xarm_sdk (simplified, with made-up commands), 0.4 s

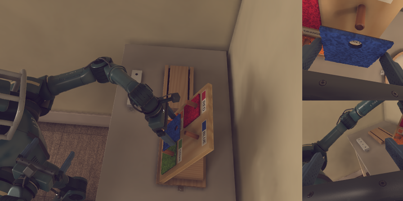R 257 -107 409, 26 96 -14, 96 -27 -5, 110. L 611 81 288, 53 0 -85, 0 -100 1, 103. Base. Camera 572 -624 1342, -3 62 -79, 100 8 2
right.set_servo_cartesian([256.7, -107.0, 409.4, -159.9, -81.4, 54.5])
right.set_gripper_position(850)
left.set_servo_cartesian([610.7, 80.7, 288.5, 179.6, -31.7, 0.2])
left.set_gripper_position(797)
base.move(0.0, 0.0, 0.0)

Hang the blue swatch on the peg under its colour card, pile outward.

right.set_servo_cartesian([256.6, -106.7, 409.4, -159.8, -81.4, 54.5])
left.set_servo_cartesian([611.3, 76.6, 289.7, 179.5, -31.9, 0.2])
left.set_gripper_position(766)
